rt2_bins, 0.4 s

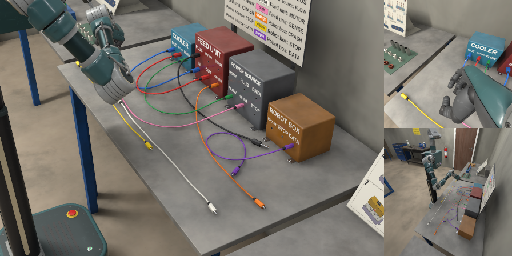R 366 163 155, -22 50 -84, 96 25 -10, 10, tips 17 29 106, 18 65 108, 6 43 74, -10 40 66, -22 39 59. Base. Camera -196 -1547 989, 39 72 -57, 88 -48 0

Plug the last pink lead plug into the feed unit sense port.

0 152 106 119 107 108 101 227 128 128 128 128 128 128 128 128 128 128 128 128 128 128 128 128 128 128
